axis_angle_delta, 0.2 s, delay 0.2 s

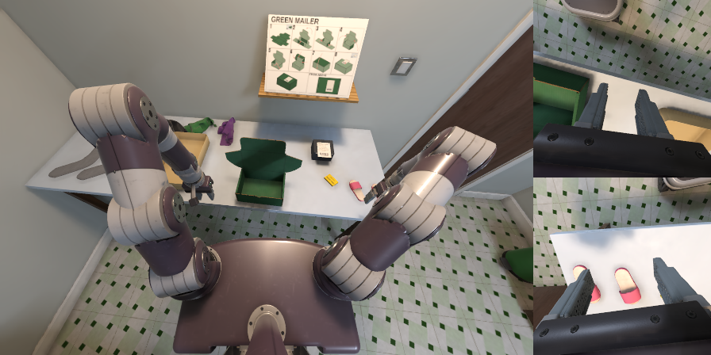R 361 -498 925, 0 0 -100, -2 100 0, 84. L 345 250 995, 1 -1 -100, 1 100 -1, 40. Base. Head 0 57. Camera 11 -2 1653, 54 0 -84, 0 -100 0

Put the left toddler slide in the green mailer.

right position: 0.1 0.0 -0.1
left position: 0.1 0.0 0.0; rotation: 0.63 0.71 -0.31 0.1
base: 0.4 -7.1 7.5
head: 0.2 0.0
